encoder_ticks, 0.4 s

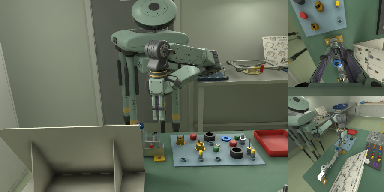R joints -32 118 73 90 61 105 -125, 679 -161 1039, 0 0 -100, 86 -51 0, 24. Torso joints 578. Base. Camera 1548 -450 1425, -92 24 -32, 27 96 -5
1679,3396,2882,3069,2740,3241,627,24,578,0,0,2048

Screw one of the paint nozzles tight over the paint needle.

1782,3430,2879,3045,2708,3252,425,19,578,0,0,2048
